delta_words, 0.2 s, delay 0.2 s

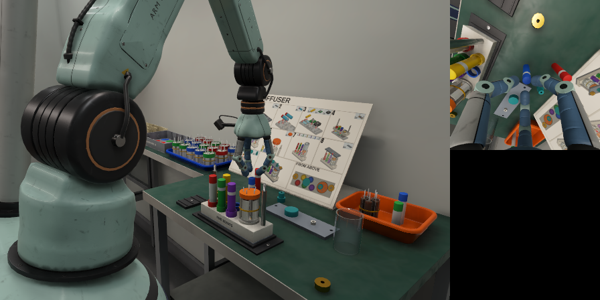R 70 260 798, 1 100 0, 76 -1 65, 24, tips 0 -20 147, 18 10 146, -17 10 146. Base. Camera 360, 0 25 97, 100 0 0

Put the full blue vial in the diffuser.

R down 2 tipaway 0 open 1i500500500m500500500
